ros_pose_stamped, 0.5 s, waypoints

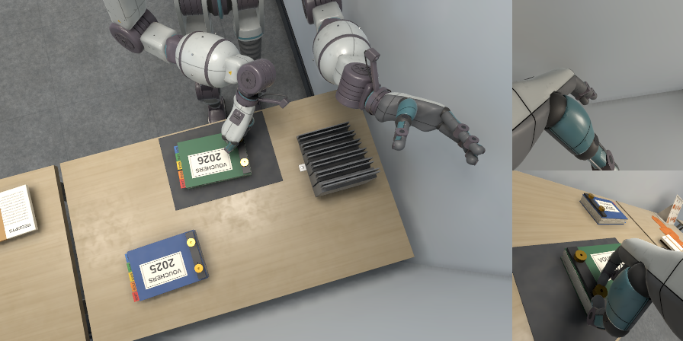R 375 6 45, 3 -2 -100, 71 -70 4, 9, tips 24 38 133, 26 78 135, 9 56 78. L 574 373 523, 81 -17 56, -22 -97 2, 119, tips 21 14 152, 30 -130 154, 6 -130 154. Base. Camera 703 12 1189, -19 3 -98, 13 99 1
right_pose: {position: {x: 0.3750, y: 0.0062, z: 0.0453}, orientation: {x: 0.922, y: 0.386, z: 0.011, w: 0.016}}
right_gripper: {position: 0.0093}
right_thumb: {thumb_x: 0.0244, thumb_y: 0.0375, thumb_z: 0.1331}
right_index: {index_x: 0.0264, index_y: 0.0782, index_z: 0.1352}
right_middle: {middle_x: 0.0085, middle_y: 0.0563, middle_z: 0.0783}
left_pose: {position: {x: 0.5745, y: 0.3727, z: 0.5230}, orientation: {x: 0.468, y: -0.043, z: 0.876, w: 0.105}}
left_gripper: {position: 0.1190}
left_thumb: {thumb_x: 0.0214, thumb_y: 0.0135, thumb_z: 0.1519}
left_index: {index_x: 0.0299, index_y: -0.1296, index_z: 0.1536}
left_middle: {middle_x: 0.0058, middle_y: -0.1301, middle_z: 0.1545}
base: {forward: 0.0000, left: 0.0000, turn_left: 0.000}

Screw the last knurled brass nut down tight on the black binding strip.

right_pose: {position: {x: 0.3770, y: 0.0045, z: 0.0458}, orientation: {x: 0.715, y: 0.699, z: 0.014, w: 0.017}}
right_gripper: {position: 0.0138}
right_thumb: {thumb_x: 0.0252, thumb_y: 0.0345, thumb_z: 0.1332}
right_index: {index_x: 0.0271, index_y: 0.0813, index_z: 0.1343}
right_middle: {middle_x: 0.0085, middle_y: 0.0564, middle_z: 0.0782}
left_pose: {position: {x: 0.5742, y: 0.3715, z: 0.5237}, orientation: {x: 0.468, y: -0.044, z: 0.877, w: 0.105}}
left_thumb: {thumb_x: 0.0213, thumb_y: 0.0135, thumb_z: 0.1519}
base: {forward: -0.0001, left: 0.0001, turn_left: 0.000}
